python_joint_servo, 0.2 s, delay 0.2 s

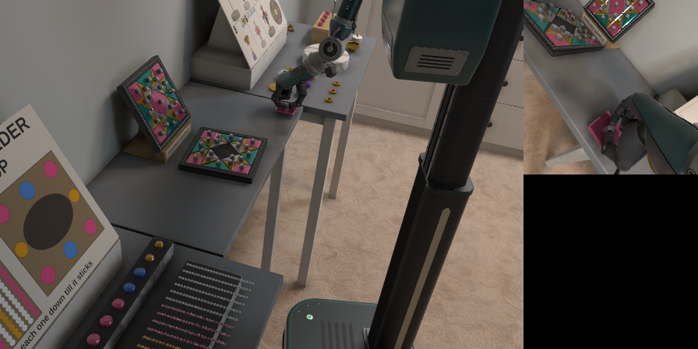R joints 3 90 -77 104 -73 -25 152, 263 -418 812, 5 1 -100, 99 15 6, 1, tips 17 34 106, 18 57 108, 7 44 67, -9 40 60, -21 40 54. Torso joints 827. Base. Camera 333 1042 1640, -1 -80 -60, -100 -5 8
arm.servo_j([0.053, 1.565, -1.351, 1.812, -1.268, -0.442, 2.652])
arm.gripper.move(0.001)
arm.move_thumb(0.017, 0.034, 0.106)
arm.move_index(0.018, 0.057, 0.108)
arm.move_middle(0.007, 0.044, 0.067)
arm.move_ring(-0.009, 0.040, 0.060)
arm.move_little(-0.021, 0.040, 0.054)
torso.move(0.827)
base.move(0.000, 0.000, 0.000)

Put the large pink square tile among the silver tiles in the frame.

arm.servo_j([0.073, 1.624, -1.281, 2.025, -0.771, -0.497, 2.242])
arm.gripper.move(0.000)
arm.move_thumb(0.018, 0.036, 0.105)
arm.move_index(0.019, 0.053, 0.106)
arm.move_middle(0.007, 0.045, 0.065)
arm.move_ring(-0.010, 0.041, 0.058)
arm.move_little(-0.021, 0.041, 0.052)
